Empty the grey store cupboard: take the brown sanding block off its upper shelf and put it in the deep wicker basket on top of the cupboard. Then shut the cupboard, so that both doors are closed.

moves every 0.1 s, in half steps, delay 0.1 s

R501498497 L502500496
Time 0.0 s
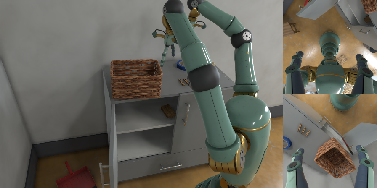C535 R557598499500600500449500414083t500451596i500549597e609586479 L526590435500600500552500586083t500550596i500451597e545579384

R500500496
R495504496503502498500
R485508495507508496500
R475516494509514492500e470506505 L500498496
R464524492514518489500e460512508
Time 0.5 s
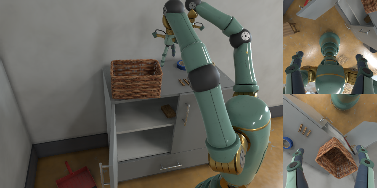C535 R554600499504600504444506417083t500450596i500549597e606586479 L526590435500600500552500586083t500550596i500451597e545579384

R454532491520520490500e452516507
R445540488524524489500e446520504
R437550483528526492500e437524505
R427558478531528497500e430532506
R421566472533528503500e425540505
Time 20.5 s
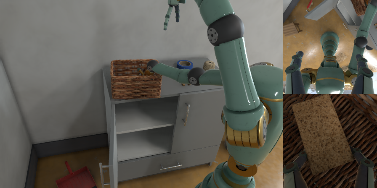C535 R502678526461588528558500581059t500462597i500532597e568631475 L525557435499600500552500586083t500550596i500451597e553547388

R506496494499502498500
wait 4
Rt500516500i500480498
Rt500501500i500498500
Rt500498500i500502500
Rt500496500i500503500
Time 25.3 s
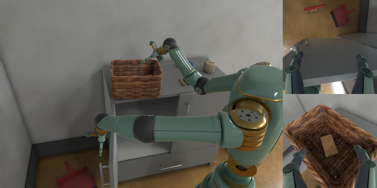C535 R510633519440567543559500581080t500454596i500546597e578644475 L460691419486597520493479598083t500550596i500451597e508619373

L509528499
hold
hold
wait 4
L506494498
hold
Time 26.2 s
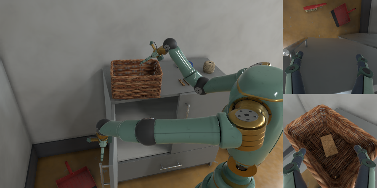C535 R510633519440567543559500581080t500454596i500546597e578644475 L461695419486597520493479598083t500550596i500451597e509621374

hold
hold
L521496499500502500500
L538496500
L548498501501494497500
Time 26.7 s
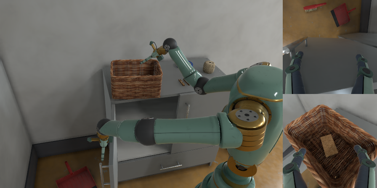C535 R510633519440567543559500581080t500454596i500546597e578644475 L464694419486597520494479598083t500550596i500451597e508618371

L557498504499486491500e498488485
L571498507499478487500e498492485
L581496512499472484500e497488492
L587496518502470480500e499492498
L586498524503470479500e500504500
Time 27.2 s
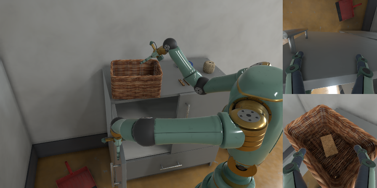C535 R510633519440567543559500581080t500454596i500546597e578644475 L481694422493598518474481595083t500550596i500451597e507614367

L582498529503470479500e502508506
L577498532503470479500
L575498536504470481500
L573498541507470481500
L569498546510468482500
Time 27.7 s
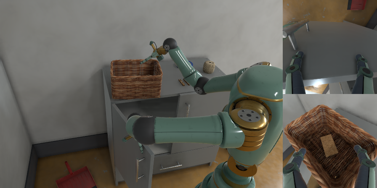C535 R510633519440567543559500581080t500454596i500546597e578644475 L503694431506597521446485583083t500550596i500451597e507616370

L567498550510468482500
L562498553511470484500
L558498558511468484500
L556498562514468484500e512514542
L552498564515468486500e513514544
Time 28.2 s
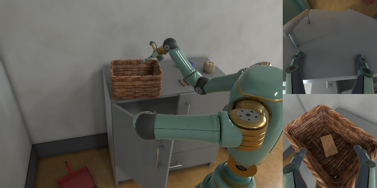C535 R510633519440567543559500581080t500454596i500546597e578644475 L520694446514593534422489561083t500550596i500451597e510619380

L546500565515468486500e517520546
L541500569516468488500
L539498572517468489500
L534498573519468488500
L529498572518468491500
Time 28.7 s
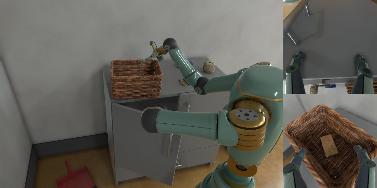C535 R510633520440567543559500581080t500454596i500546597e578644475 L531694465512585552406493534083t500550596i500451597e516626391

L523498570516470492500
L516498566517472494500
L512498561516474495500
L508498554514476496500e539526535
L505500549513480499500e538520533
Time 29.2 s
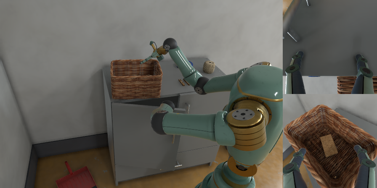C535 R510633520440567543559500581080t500454596i500546597e578644475 L536694486501574567400497505083t500550596i500451597e526636400

L505498542512482500500e537518529
L504498536511484498500
L501498528509486499500
L499498524507488500500
L499498524507490500500
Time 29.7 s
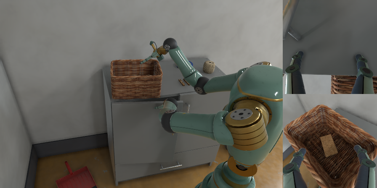C535 R510633520440567543559500581080t500454596i500546597e578644475 L536694495492569572400498491083t500550596i500451597e535640406

L501498523506490498500
L499496524507488500500
L498496523507488500500
L499498513504494500500
L499496503503498501500
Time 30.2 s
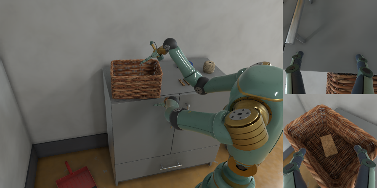C535 R510633520440567543559500581080t500454596i500546597e578644475 L536694503486565575402500481083t500550596i500451597e543641412

hold
hold
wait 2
L503498493
L502498492
hold
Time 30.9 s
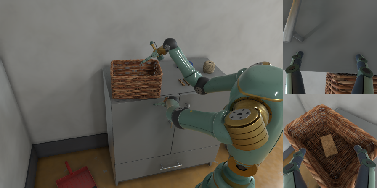C535 R510633520440567543559500581080t500454596i500546597e578644475 L535694503485564575402500481083t500550596i500451597e543641412

hold
hold
L509490469
L513480442
L513466435
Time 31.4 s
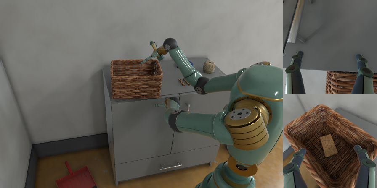C535 R510633520440567543559500581080t500454596i500546597e578644475 L536692497485564575402500481083t500550596i500451597e536643405

L514458439e447498446
L511456450e457488458
L510462463
L506476480
hold
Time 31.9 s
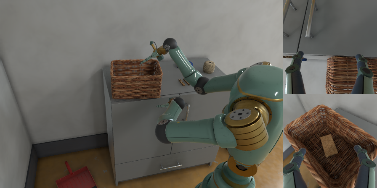C535 R510633520440567543559500581080t500454596i500546597e578644475 L539683486485564575402499481083t500550596i500451597e526642394

hold
L501498497
hold
hold
hold
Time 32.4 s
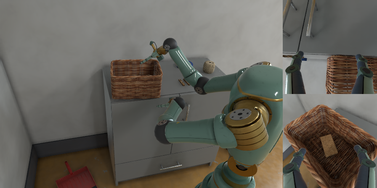C535 R510633520440567543559500581080t500454596i500546597e578644475 L538683485485564575402500481083t500550596i500451597e526642394

hold
hold
hold
hold
hold
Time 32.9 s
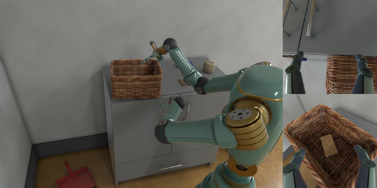C535 R510633520440567543559500581080t500454596i500546597e578644475 L538683486485564575402500481083t500550596i500451597e526642394

done
